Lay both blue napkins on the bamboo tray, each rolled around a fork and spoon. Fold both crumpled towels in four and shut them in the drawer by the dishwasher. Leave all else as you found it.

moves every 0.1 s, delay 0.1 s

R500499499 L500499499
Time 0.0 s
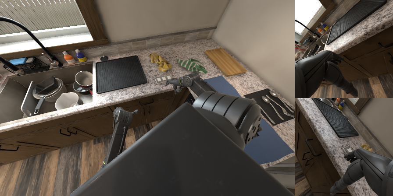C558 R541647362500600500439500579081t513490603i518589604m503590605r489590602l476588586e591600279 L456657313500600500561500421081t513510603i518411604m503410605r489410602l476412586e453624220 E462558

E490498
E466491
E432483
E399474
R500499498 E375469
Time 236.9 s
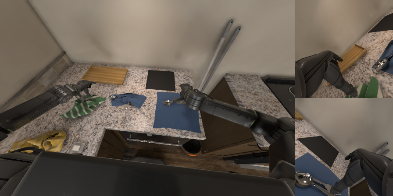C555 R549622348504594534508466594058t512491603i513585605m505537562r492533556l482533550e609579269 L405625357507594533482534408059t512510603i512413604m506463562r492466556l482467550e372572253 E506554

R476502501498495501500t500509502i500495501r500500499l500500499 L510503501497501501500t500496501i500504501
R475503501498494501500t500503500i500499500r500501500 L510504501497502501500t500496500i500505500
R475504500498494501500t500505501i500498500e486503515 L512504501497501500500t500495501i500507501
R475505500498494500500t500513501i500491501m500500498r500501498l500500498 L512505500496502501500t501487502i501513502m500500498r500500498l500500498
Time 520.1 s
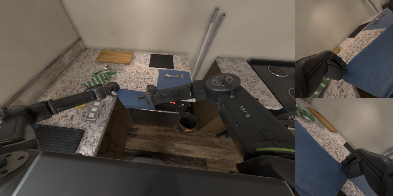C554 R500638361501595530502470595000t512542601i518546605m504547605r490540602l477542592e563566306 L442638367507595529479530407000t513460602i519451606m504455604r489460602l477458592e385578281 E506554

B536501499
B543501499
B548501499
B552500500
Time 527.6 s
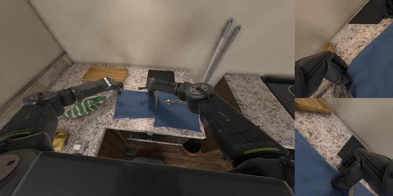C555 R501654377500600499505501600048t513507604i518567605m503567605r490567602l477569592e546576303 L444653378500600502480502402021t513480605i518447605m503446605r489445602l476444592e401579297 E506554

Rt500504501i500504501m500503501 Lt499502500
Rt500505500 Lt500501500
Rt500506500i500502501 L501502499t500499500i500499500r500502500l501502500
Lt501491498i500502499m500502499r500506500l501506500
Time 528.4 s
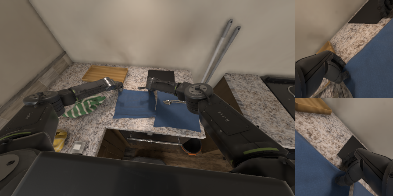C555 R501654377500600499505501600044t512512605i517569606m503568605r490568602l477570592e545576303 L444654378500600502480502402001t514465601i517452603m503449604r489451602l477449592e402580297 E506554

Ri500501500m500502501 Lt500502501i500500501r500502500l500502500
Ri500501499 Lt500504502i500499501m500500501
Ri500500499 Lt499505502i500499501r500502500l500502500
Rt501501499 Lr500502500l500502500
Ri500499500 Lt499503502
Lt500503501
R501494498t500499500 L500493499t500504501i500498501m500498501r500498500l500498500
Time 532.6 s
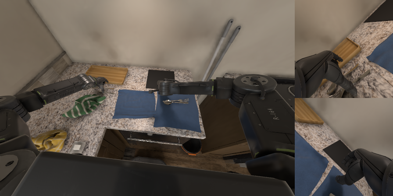C555 R517632360500599515500485599037t512515604i517564605m503564605r490565602l477566592e581562299 L418638374502599512485512402056t513507604i513414605m505463563r491467556l482467550e384569283 E506554

L496501498t500497499i500505497l501500500
L495501499t500496496l500500501
L494502499t500491490i500506493m500500501
L494503499t500492490i500504494
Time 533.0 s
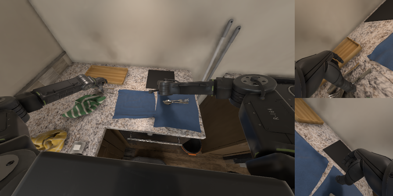C555 R517632360500599515500485599037t512515604i517564605m503564605r490565602l477566592e581562299 L416639374502599512485512402047t513502604i513421603m505463562r491467555l482467550e383569282 E506554

L493503499t500496493i500506492
L492504499t500496494i500504494
L492504499t500495495i500506494
L492505499
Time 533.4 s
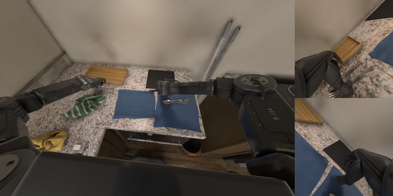C555 R517632360500599515500485599037t512515604i517564605m503564605r490565602l477566592e581562299 L414640375502599512485512402035t513493594i513428595m505463563r491467555l482467550e383569282 E506554

L492505499t500494498i500506498
L491508499t500494500i500505500
L490510500499501501500t501493500i501507500
L489513500t501491500
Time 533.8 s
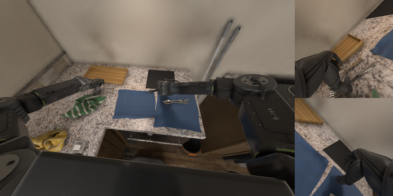C555 R517632360500599515500485599037t512515604i517564605m503564605r490565602l477566592e581562299 L411642375502599512485512402025t513487590i513435591m505463563r491467555l482467550e383570282 E506554

L490514501t501492500i500505500
L492513500499500500500t501494500i501505500
L494510499499500500500i501505500
L496505499t500501500
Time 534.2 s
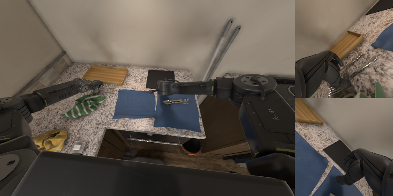C555 R517632360500599515500485599037t512515604i517564605m503564605r490565602l477566592e581562299 L407647375501599511484511402013t514477591i514441592m505463563r491467555l482467550e385571283 E506554

Lt500501500i500502500
hold
Lt500495497i501507497m500500498r500499499l501500498
Lt500499500i500501500m500500499r500499500l501500500
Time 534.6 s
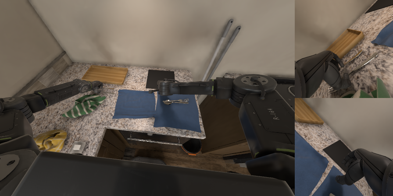C555 R517632360500599515500485599037t512515604i517564605m503564605r490565602l477566592e581562299 L405648375502599510484510402011t514477591i515445591m505463563r491467555l482467550e385572284 E506554

Lt501494498i501506498m500500498r500500499l500500499
Lt500501501i499497501m500500501r500500501l500500501
hold
hold
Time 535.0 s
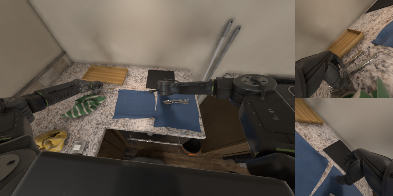C555 R517632360500599515500485599037t512515604i517564605m503564605r490565602l477566592e581562299 L405648375501599510484510402004t515473589i515449590m505463561r491466555l482467550e385572284 E506554

hold
Li500500501
L502499498
hold
hold
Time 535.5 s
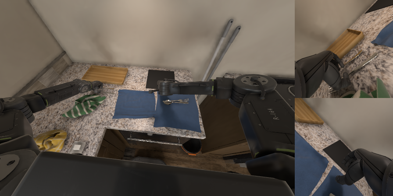C555 R517632360500599515500485599037t512515604i517564605m503564605r490565602l477566592e581562299 L406648375501599510484510402008t514475590i515446592m505463562r491466556l482467550e385572284 E506554

hold
L501501498
L501503498
L501507498
L501509499
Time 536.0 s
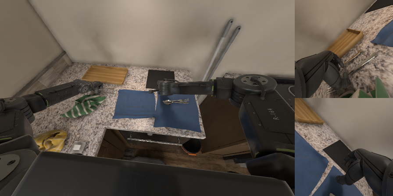C555 R517632360500599515500485599037t512515604i517564605m503564605r490565602l477566592e581562299 L406649375502599510484510402008t514475590i515446592m505463562r491466556l482467550e385572284 E506554

L501511499
L501512498
L501511498
L501510498e506503506
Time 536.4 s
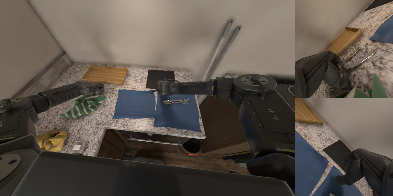C555 R517632360500599515500485599037t512515604i517564605m503564605r490565602l477566592e581562299 L406653375502599510484510402008t514475590i515446592m505463562r491466556l482467550e387574285 E506554

L501507498
L501505499
hold
hold
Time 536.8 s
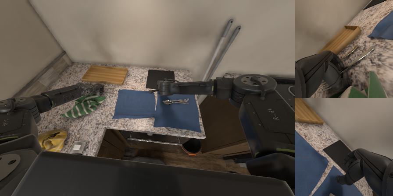C555 R517632360500599515500485599037t512515604i517564605m503564605r490565602l477566592e581562299 L405656375502599510484511402008t514475590i515446592m505463562r491466556l482467550e388575286 E506554

hold
L501499498
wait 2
Lt500499500
hold
Li500501499
Lt500497499i500504498m500500499r500500498l500500499
Lt500501500i500501500m499500500r500500499
Lt500498499i500503499m500500499
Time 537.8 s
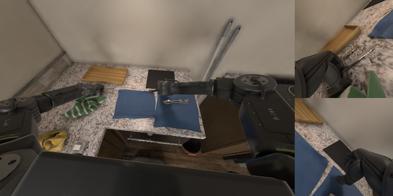C555 R517632360500599515500485599037t512515604i517564605m503564605r490565602l477566592e581562299 L405657375501599510484510402006t514474590i515447591m505463562r492466555l482467550e388575286 E506554

Lt500497499i500503499m500500497r500500498l501500498
Lt500499501i500501501m500500501r500500501l500500501
Lt500501501i500500501
Lt500499500i500502500m500500501r500500501l501500500
Lt500501500i500501500m500500501r500500501l501500500
Lt500498499i500503499m500500499r500500499
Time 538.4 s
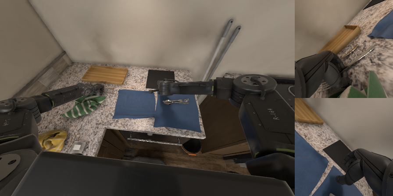C555 R517632360500599515500485599037t512515604i517564605m503564605r490565602l477566592e581562299 L405657375501599510484510402003t514472590i515450591m505464562r492466555l482467550e388575286 E506554

Lt500499500i500502500m500500501r500500501
Li500501500r500500501
Lt501497499i501503499m500500499r500500499l500500499
Lt500500501i500500501m500499500r500499500l500500501
Lt500499500i500502499r500500499l500500499
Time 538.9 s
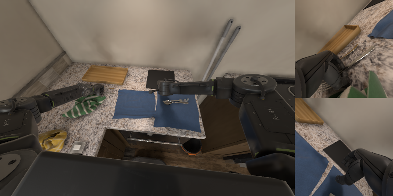C555 R517632360500599515500485599037t512515604i517564605m503564605r490565602l477566592e581562299 L405657375501599510484510402001t515471590i515451591m505464562r492466556l482467550e388575286 E506554

Lt500497499i500503498m500500498r500500498l500500498
Li500504498
Lm500500497r500500498
Lm500500497r500500498l501500498
Lt500497499r500500498
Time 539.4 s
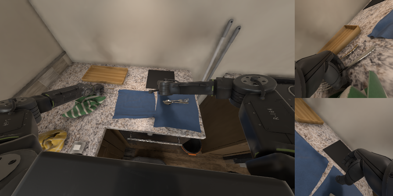C555 R517632360500599515500485599037t512515604i517564605m503564605r490565602l477566592e581562299 L405657375501599510484510402000t515470589i516453591m505464559r492466553l482467548e388575286 E506554

Lm500500497r500500498l500500498
Li500503499r500500498l500500498
Lm500500498r500500498
Lm500499498r500499498l500499499
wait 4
L502495498t501494498i501506497r500499499l500499499
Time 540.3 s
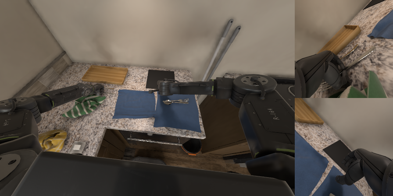C555 R517632360500599515500485599037t512515604i517564605m503564605r490565602l477566592e581562299 L405657375501599510484510402000t514469590i516453591m505462554r492466549l482466544e388575286 E506554

L502491498t501492497i501507496
L502488498m500500499
L501487498i501507496r499499499
L501490498l500500499
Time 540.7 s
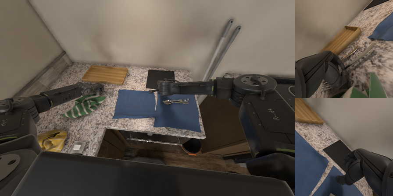C555 R517632360500599515500485599037t512515604i517564605m503564605r490565602l477566592e581562299 L406654375501599510484510402000t515468590i516454591m505462553r492465548l482465543e387574285 E506554

hold
hold
hold
L505489497
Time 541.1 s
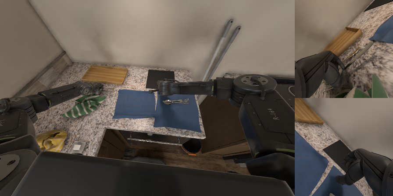C555 R517632360500599515500485599037t512515604i517564605m503564605r490565602l477566592e581562299 L406653375501599510484510402000t515468590i516454591m505462553r491464547l481465543e387573285 E506554

L509480495
L517474493
L524476490
L532483488
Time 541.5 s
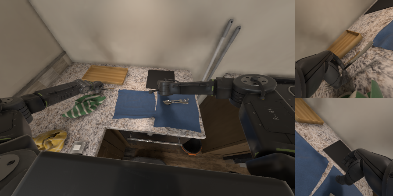C555 R517632360500599515500485599037t512515604i517564605m503564605r490565602l477566592e581562299 L409647374501599510484511402000t515468590i516454591m505462553r491464547l481465543e385571283 E506554

L538491486500499500500
L544497485
L548499484500498500500
L552499484500498500500
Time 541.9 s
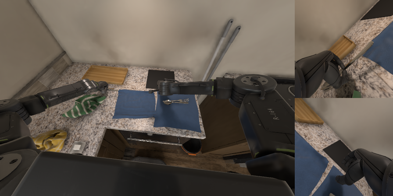C555 R517632360500599515500485599037t512515604i517564605m503564605r490565602l477566592e581562299 L421644370501599510485510402000t514468590i516454591m505462553r491464547l481465543e384572282 E506554

L554499483500497500500e512512510
L555499482500497500500
L556498482500497500500
L556499483500497500500
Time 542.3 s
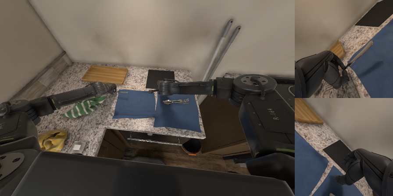C555 R517632360500599515500485599037t512515604i517564605m503564605r490565602l477566592e581562299 L439644364501599510488510401000t514468590i516454591m505462553r491464547l481465543e387576284 E506554

L554499484
L552501485500498500500
L549503486
L544509488500499500500e526517514
